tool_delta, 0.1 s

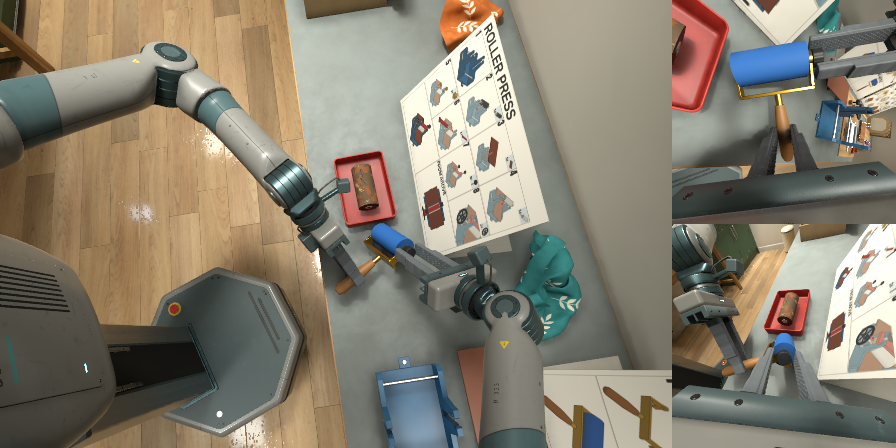R 112 782 157, -46 70 54, 89 35 29, 37. L -2 837 119, 45 71 -55, 45 -71 -54, 23. Base. Camera 890, -5 96 27, 100 5 0

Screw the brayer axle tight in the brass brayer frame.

R500500500499499433500 L500501499500501501477 B500500500
